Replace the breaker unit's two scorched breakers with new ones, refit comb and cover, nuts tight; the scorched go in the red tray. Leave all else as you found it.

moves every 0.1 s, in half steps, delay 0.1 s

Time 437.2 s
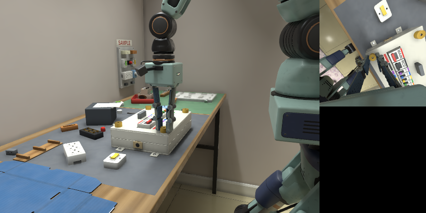C514 R500557426500600499415500553024e551417414

R500498500500608500500
R500498502500586500500
R500498500500558500500
R498498500500528500500
hold
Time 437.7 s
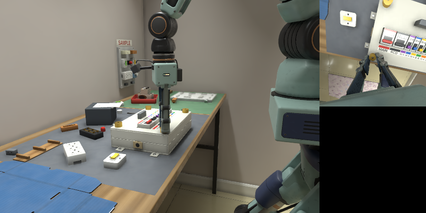C514 R500557425500600499486501599023e551418409

hold
R500498502502506500500
R500498502502512500500
R500498502500518500500
R500498502500524502500
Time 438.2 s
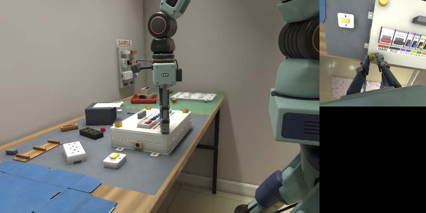C514 R500557425501600500492500600023e551418408

R498498502500522502500
R498498502500518500500
R500498502500512500500
hold
hold
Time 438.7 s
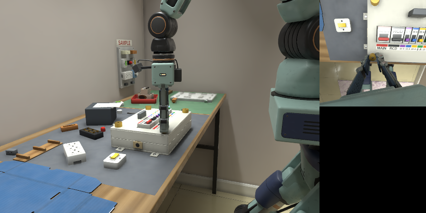C514 R500557425500600499505501600023e551418407

R500498502502504500516
hold
hold
hold
hold
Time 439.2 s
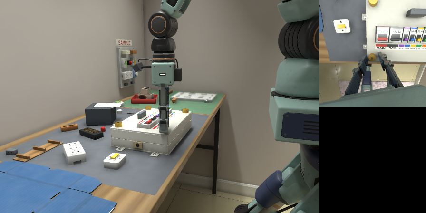C514 R500557426500600500506500600040e551418407

hold
R500496500
R500488500
R502472500498492500503
R502452498498480500500
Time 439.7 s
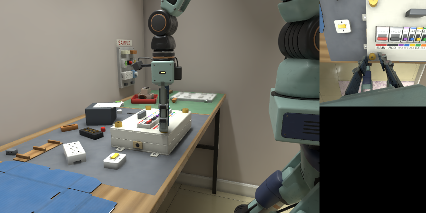C514 R500556426500600500506500600040e552417407

R506434497500460500515
R509424495500436500500
R515420494500416500520
R521424493500408498500
R530438487500406498510
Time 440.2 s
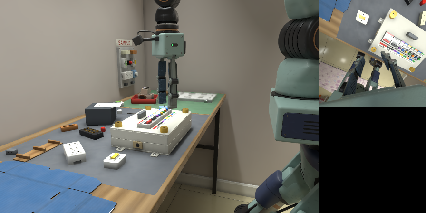C514 R503536425499600500453500588066e568411411

R540458484500412500500
R540478486500430500500
R530492487500454498500
R517498491500474498500
hold
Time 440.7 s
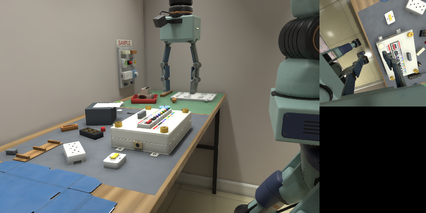C514 R512527421500600500409500542070e584408414

R502500500
hold
hold
hold
hold
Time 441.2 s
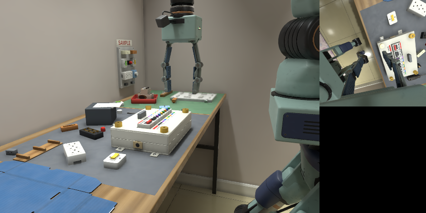C514 R513527421500600500408500540070e584408414

hold
hold
hold
